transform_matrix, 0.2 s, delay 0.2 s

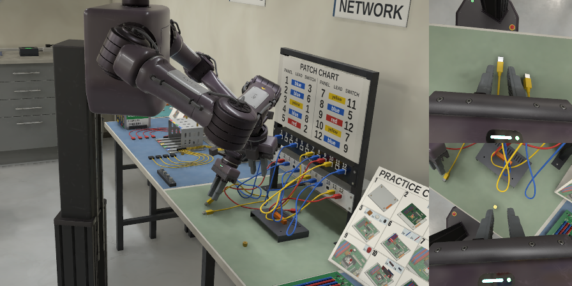R 411 36 264, 14 34 -93, 93 -38 0, 23. L 272 271 71, -40 -21 -89, -47 88 0, 23. Base. Camera 336 -1365 805, -4 95 -31, 100 6 4
right matrix: 0.349 0.926 0.143 0.411 0.860 -0.377 0.344 0.036 0.373 0.003 -0.928 0.264; gripper: 0.023
left matrix: -0.788 -0.469 -0.399 0.272 -0.416 0.883 -0.215 0.271 0.453 -0.003 -0.892 0.071; gripper: 0.023
base: 0.000 0.000 0.000

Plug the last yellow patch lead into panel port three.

right matrix: 0.348 0.926 0.143 0.411 0.860 -0.377 0.344 0.037 0.373 0.003 -0.928 0.264
left matrix: -0.787 -0.476 -0.392 0.265 -0.426 0.879 -0.213 0.270 0.447 -0.001 -0.895 0.030
